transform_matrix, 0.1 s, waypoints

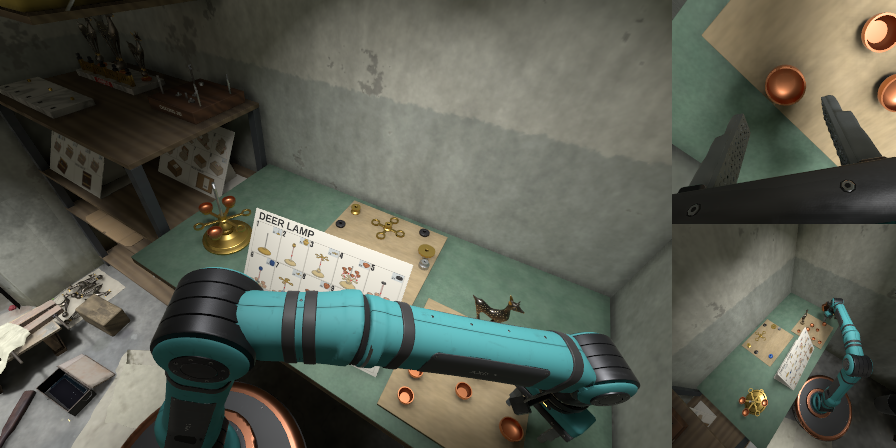R 221 -704 108, 0 0 -100, 74 68 0, 62. Camera -76 -372 805, 72 16 -67, 24 -97 2
matrix: -0.676 0.737 0.001 0.221 0.737 0.676 0.001 -0.704 0.001 0.001 -1.000 0.108; gripper: 0.062

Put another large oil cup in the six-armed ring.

matrix: -0.683 0.731 0.000 0.222 0.731 0.683 0.002 -0.703 0.002 0.002 -1.000 0.070
